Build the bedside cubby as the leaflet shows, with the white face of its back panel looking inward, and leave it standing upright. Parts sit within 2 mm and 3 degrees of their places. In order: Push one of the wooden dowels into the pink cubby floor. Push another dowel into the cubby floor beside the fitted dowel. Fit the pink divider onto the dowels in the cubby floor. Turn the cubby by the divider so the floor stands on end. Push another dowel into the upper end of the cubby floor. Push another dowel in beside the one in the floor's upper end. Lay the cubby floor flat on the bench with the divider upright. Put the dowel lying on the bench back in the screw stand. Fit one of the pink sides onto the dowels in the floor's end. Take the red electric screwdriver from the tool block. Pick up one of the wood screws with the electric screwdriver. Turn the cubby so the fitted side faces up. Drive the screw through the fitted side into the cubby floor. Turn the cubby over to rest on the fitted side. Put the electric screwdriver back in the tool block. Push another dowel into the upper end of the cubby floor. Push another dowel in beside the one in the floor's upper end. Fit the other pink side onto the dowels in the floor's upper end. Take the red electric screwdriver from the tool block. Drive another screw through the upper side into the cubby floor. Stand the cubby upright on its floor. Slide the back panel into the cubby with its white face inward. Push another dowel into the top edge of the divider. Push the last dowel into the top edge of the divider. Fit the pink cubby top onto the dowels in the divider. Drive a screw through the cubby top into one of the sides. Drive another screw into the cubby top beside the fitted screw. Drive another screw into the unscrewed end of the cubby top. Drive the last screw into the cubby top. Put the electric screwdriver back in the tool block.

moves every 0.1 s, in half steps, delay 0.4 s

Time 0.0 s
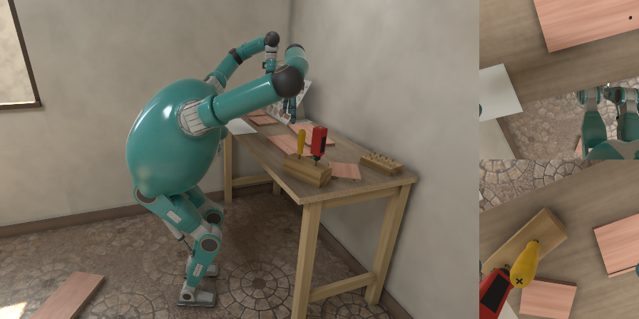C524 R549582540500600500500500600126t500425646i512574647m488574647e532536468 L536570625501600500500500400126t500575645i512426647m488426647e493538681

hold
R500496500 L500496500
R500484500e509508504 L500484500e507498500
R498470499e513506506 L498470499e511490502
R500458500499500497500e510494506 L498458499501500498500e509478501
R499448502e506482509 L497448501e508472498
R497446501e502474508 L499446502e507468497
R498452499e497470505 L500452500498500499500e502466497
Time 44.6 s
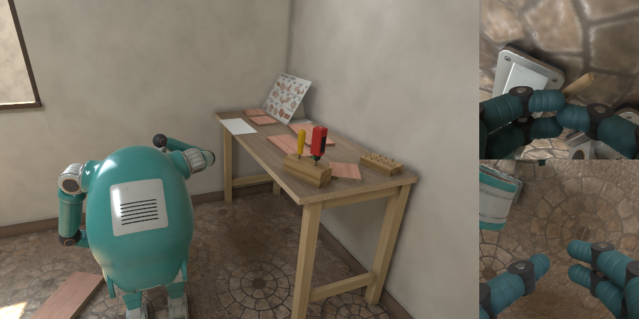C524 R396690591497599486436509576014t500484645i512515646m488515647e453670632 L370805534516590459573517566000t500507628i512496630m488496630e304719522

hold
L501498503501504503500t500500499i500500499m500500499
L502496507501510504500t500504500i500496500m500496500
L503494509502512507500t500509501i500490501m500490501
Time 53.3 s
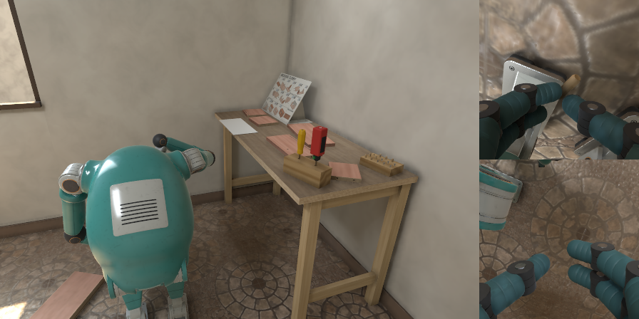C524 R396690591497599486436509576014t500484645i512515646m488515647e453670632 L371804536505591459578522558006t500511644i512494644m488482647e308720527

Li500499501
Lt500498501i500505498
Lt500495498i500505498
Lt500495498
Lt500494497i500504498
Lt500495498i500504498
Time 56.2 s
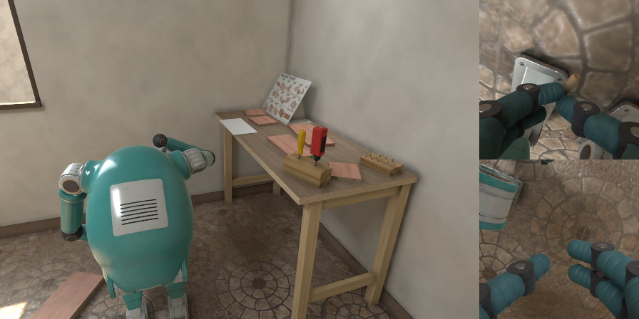C524 R396690591497599486436509576014t500484645i512515646m488515647e453670632 L366794541505591460578521558000t500506642i512496644m488482647e302717530

L438498537
L438498535
L438496535
L438496537
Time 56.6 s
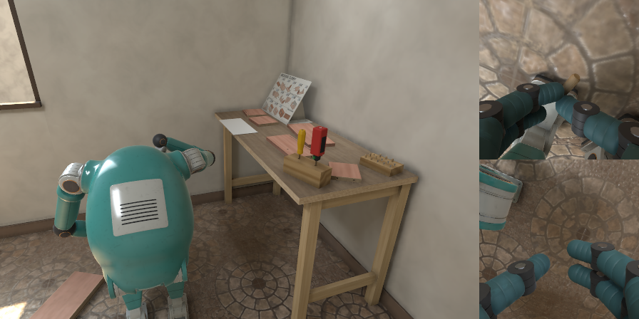C524 R396690591497599486436509576014t500484645i512515646m488515647e453670632 L353793549505591460578521558000t500506642i512496644m488482647e293713532

L438496535
L438496535
L438496535
L441496534
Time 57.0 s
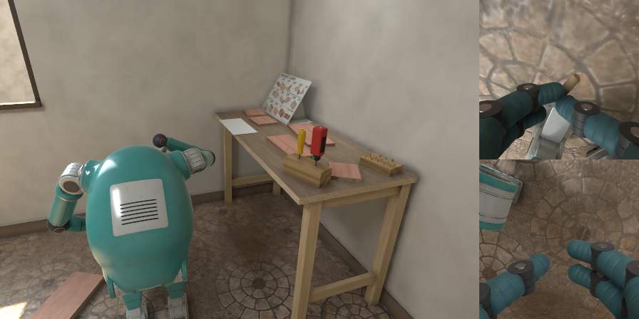C524 R396690591497599486436509576014t500484645i512515646m488515647e453670632 L339792557505591459578521558000t500506642i512496644m488482647e286708535

L449498528
L472498516
L490500505
hold
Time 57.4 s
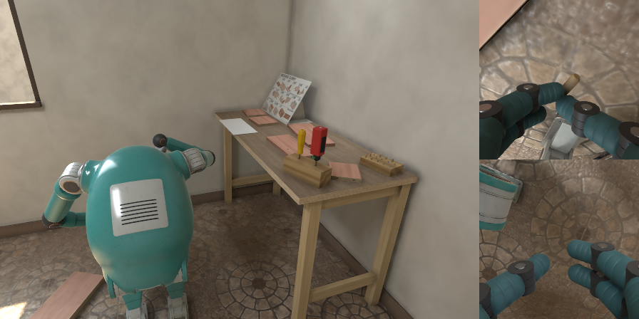C524 R396690591497599486436509576014t500484645i512515646m488515647e453670632 L326791565505591459578521558000t500506642i512496644m488482647e280703537

hold
hold
L496466511506500502500
L495432523510500503500
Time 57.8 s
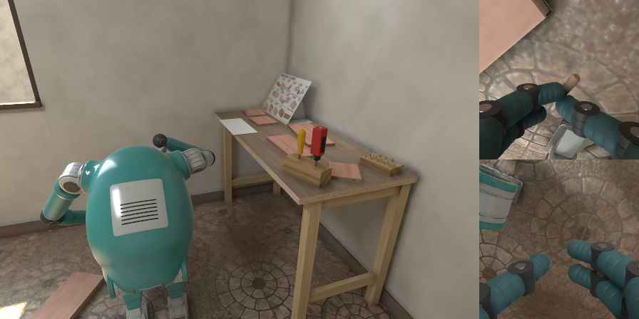C524 R396690591497599486436509576014t500484645i512515646m488515647e453670632 L322791567505591459578521558000t500506642i512496644m488482647e279702538

L490412530511500504500e469470498
L490408530511500504500
L490406532511500504500
L491406535511500504500
L489406534511500504500
